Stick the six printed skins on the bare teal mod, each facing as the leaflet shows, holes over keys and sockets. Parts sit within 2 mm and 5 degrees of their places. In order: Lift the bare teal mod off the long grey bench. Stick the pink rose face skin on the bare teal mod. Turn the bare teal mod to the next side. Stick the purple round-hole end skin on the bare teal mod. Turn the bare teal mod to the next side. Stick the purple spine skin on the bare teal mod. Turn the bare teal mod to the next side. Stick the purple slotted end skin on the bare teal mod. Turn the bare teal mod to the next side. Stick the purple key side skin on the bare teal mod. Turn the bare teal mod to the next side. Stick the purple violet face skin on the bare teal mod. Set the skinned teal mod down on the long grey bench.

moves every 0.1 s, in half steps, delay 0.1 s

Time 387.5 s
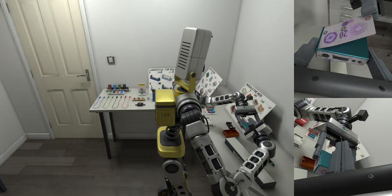C527 R637643446517495598562423485000e567659355 L644658450498542409401508506090e603669548

R503512500490490555500
R503514500490492555500
R503516500495494551500
R504516501499498546500
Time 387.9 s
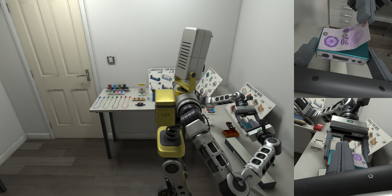C527 R637646446509507599588453495000e572652352 L644659450498542409401508506090e603669548

R504514501500500534500
R504512501499502522500
hold
hold
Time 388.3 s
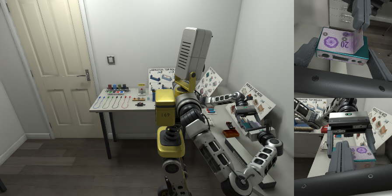C527 R638648446508509599597474494000e574650352 L644659450498542409401508506090e603669548

R500500500500500500500
hold
hold
hold
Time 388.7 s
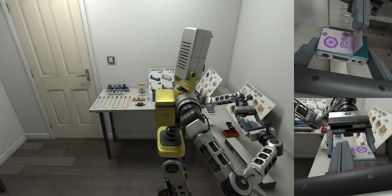C527 R639648446508509599597475494000e574650352 L644659450498542409401508506090e603669548

hold
hold
hold
hold
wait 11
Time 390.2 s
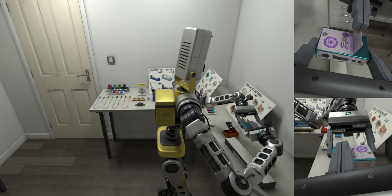C527 R639648446508509599597475494000e574650352 L644658450498542409401508506090e603669548

hold
hold
hold
hold
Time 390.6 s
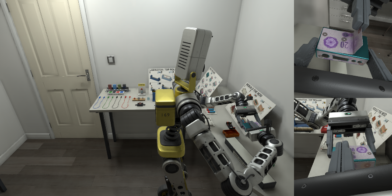C527 R639648446508509599597475494000e574650352 L644659450498542409401508506090e603669548

hold
hold
hold
hold
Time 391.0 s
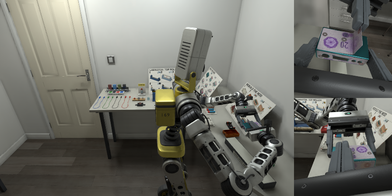C527 R639648446508509599597475494000e574650352 L644658450498542409401508506090e603669548

hold
hold
R496498499499502502500
R493496500
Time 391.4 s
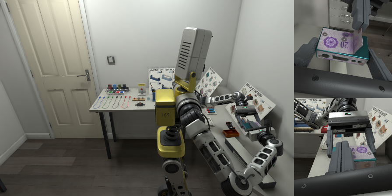C527 R639648446508509599597475494000e574650352 L644659450498542409401508506090e603669548

R498498499500502507500
R506502499499502512500
R506502499500500510500
hold
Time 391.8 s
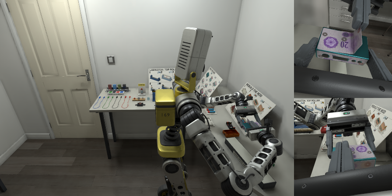C527 R639648446510510599598480493000e574649352 L644659450498542409401508506090e603669548

R500500500
hold
hold
hold
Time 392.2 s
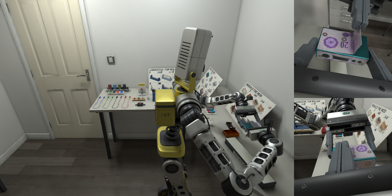C527 R639648446509510599598481493000e574649352 L644659450498542409401508506090e603669548

hold
hold
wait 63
R500502500499500504500
R503506500497500510500
